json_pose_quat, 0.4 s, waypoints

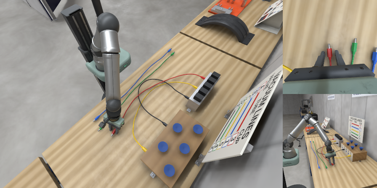R 487 -318 16, 10 -36 -93, -97 -25 0, 34. Base. Camera 793 -344 822, -37 34 -86, 74 67 -6
{"arm": {"position": [0.487, -0.318, 0.016], "rotation": [0.117, 0.777, -0.600, 0.152], "gripper": 0.034}, "base": [0.000, 0.000, 0.000]}

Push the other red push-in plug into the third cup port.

{"arm": {"rotation": [0.117, 0.777, -0.599, 0.151], "gripper": 0.000}}
